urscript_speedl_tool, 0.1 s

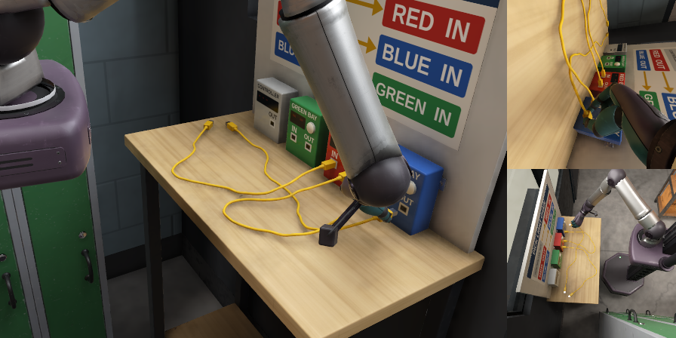R 242 472 725, 62 72 33, -47 0 88, 3, tips 16 33 124, 16 57 125, 6 45 63, -10 43 56, -22 42 51. Base. Camera 1413, 3 48 88, 100 -5 0

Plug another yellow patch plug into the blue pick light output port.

speedl(in_tool([-0.027, 0.014, 0.060, -0.08, -0.01, -0.08]), a=5)
rq_move(255)
set_thumb([0.000, 0.000, 0.000])
set_index([0.000, 0.000, 0.000])
set_middle([0.000, 0.000, 0.000])
set_ring([0.000, 0.000, 0.000])
set_little([0.000, 0.000, 0.000])
set_base([0.000, 0.000, 0.00])
